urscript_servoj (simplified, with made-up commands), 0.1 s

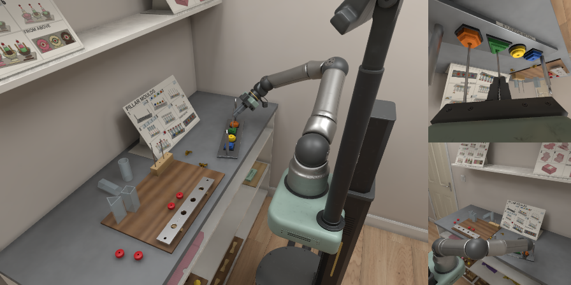R joints 96 60 62 97 2 50 -97, 469 -333 945, 56 55 -61, -71 71 -2, 3. Torso joints 508. Camera -29 874 1671, 38 -73 -57, -90 -43 -5
servoj([1.6839, 1.0515, 1.0834, 1.6877, 0.0386, 0.8749, -1.7015])
rq_move(247)
set_torso([0.508])

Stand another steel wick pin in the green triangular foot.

servoj([1.6838, 1.0543, 1.0820, 1.6887, 0.0373, 0.8725, -1.7030])
rq_move(208)
